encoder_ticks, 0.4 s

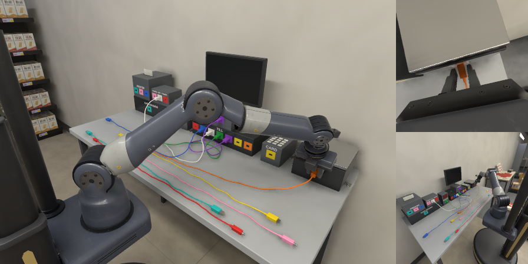R joints 45 62 39 22 62 -53, 609 -445 53, 46 1 -89, 0 -100 -1, 26. Torso joints 437. Base. Camera -187 -618 551, 67 60 -44, 67 -74 0
2562,2748,2490,2304,2752,1448,26,437,0,0,2048

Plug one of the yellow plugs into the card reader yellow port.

2568,2726,2507,2304,2758,1446,26,437,0,0,2048
